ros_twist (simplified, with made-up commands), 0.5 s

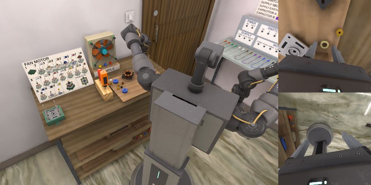R 342 -180 914, 0 0 -100, 0 -100 0, 110. L 501 593 860, 0 0 -100, 46 89 0, 48. Base. Camera -587 -133 1762, 61 42 -67, 58 -81 2

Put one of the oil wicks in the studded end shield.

right_twist: {linear: {x: 0.000, y: 0.000, z: 0.000}, angular: {x: 0.00, y: 0.00, z: 0.00}}
right_gripper: {position: 0.110}
left_twist: {linear: {x: -0.001, y: 0.001, z: -0.015}, angular: {x: 0.00, y: 0.00, z: 0.00}}
left_gripper: {position: 0.022}
cmd_vel: {linear: {x: 0.000, y: 0.000}, angular: {z: 0.000}}
